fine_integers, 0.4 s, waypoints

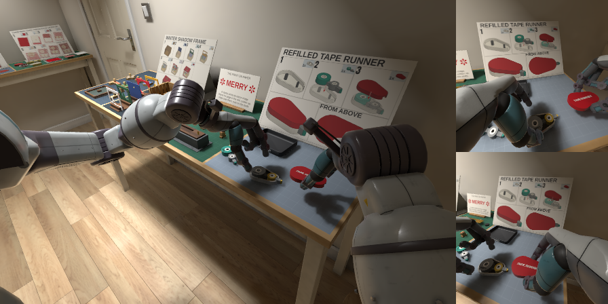R 707 -64 71, -11 48 -87, 98 22 0, 23, tips 22 28 153, 22 87 154, 9 55 79. L 671 98 57, 10 -48 -87, -98 -22 0, 40, tips 21 -16 153, 21 -99 154, 8 -54 93. Camera 298 -318 466, 46 69 -57, 80 -60 -7
70722,-6366,7116,-16893,-21156,-4399,2278,2165,2804,15293,2227,8714,15439,862,5531,7859,67142,9787,5714,21558,-17302,5611,4029,2147,-1622,15309,2149,-9945,15431,844,-5437,9285

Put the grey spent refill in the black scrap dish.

70720,-6355,7128,-16893,-21156,-4401,765,2468,5692,14503,2682,5826,14559,862,5533,7849,67114,9814,5696,21557,-17302,5610,8373,2135,1338,15210,2126,-12916,15284,847,-5439,9238
